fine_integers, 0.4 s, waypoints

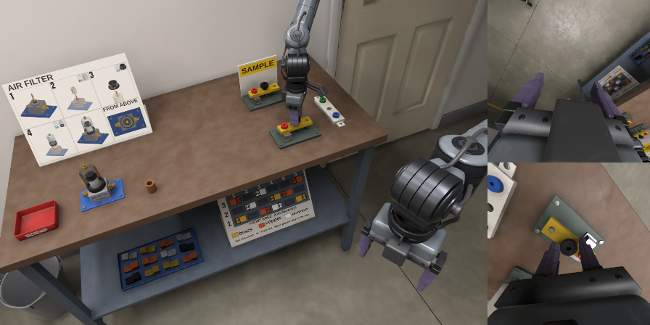R 44 -355 76, 0 0 -100, 93 36 0, 39. L 483 141 282, 0 0 -100, 0 -100 0, 94. Base. Camera 839 172 882, -48 -49 -73, -63 77 -10
4390,-35516,7585,17808,25817,-27,3886,48270,14058,28231,-31413,3,5,9400,0,0,0

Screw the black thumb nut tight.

4495,-35472,7594,4603,31046,-10,3885,48297,14052,28242,-31416,1,0,9400,-4,-10,0
